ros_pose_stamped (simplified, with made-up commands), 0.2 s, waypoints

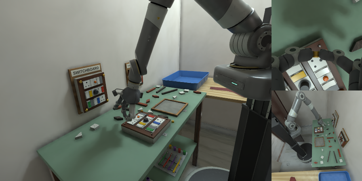R 615 -62 911, 32 2 -95, 39 -92 11, 10, tips 0 -19 157, 30 106 172, 0 14 160, -30 99 174. Base. Camera 532 603 1291, 2 -94 -33, -100 0 -8
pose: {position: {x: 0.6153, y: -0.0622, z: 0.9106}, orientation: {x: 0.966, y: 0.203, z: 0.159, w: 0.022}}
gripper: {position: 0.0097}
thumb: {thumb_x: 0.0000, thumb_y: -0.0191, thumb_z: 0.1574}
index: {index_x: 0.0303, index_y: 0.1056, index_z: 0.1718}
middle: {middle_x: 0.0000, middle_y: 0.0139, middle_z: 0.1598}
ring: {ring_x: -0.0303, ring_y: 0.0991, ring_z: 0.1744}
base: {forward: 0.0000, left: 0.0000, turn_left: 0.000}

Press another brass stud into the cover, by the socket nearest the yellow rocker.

pose: {position: {x: 0.6174, y: -0.0582, z: 0.9146}, orientation: {x: 0.966, y: 0.213, z: 0.145, w: 0.031}}
gripper: {position: 0.0000}
thumb: {thumb_x: 0.0000, thumb_y: -0.0163, thumb_z: 0.1556}
index: {index_x: 0.0303, index_y: 0.1095, index_z: 0.1690}
middle: {middle_x: 0.0000, middle_y: 0.0097, middle_z: 0.1580}
ring: {ring_x: -0.0303, ring_y: 0.0988, ring_z: 0.1745}
